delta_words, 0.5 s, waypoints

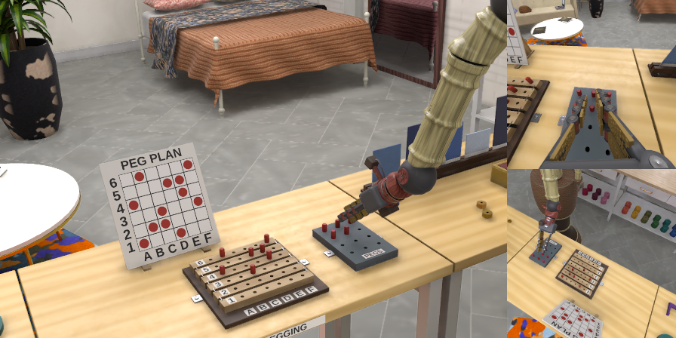R 199 771 1389, -44 65 61, 81 0 58, 18. Camera 851, -2 41 91, 100 5 0

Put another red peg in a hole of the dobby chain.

R right 1 down 27
